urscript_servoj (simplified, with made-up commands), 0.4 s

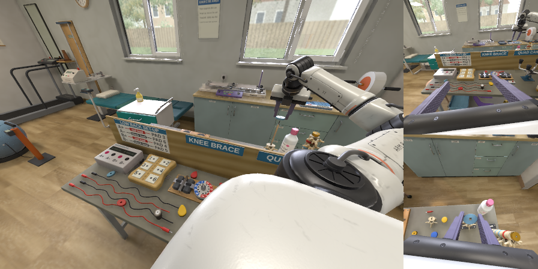R joints 92 128 -73 95 -114 91 53, 103 -797 303, 0 -50 -87, -100 1 0, 41. L joints 18 28 0 132 -95 81 -19, 403 69 322, 30 -89 -35, -94 -34 6, 128. Torso joints 389. Base. Head -58 34. Camera 117 -75 597, 44 -70 -56, -85 -53 0
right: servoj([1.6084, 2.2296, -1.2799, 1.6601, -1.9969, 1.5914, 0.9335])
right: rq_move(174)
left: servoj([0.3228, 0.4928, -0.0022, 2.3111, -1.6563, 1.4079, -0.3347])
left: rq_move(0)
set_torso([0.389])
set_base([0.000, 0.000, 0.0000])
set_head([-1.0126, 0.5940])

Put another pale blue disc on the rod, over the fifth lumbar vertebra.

right: servoj([1.6130, 2.2284, -1.3260, 1.6401, -2.0061, 1.5429, 0.9332])
right: rq_move(187)
set_head([-1.0114, 0.5946])
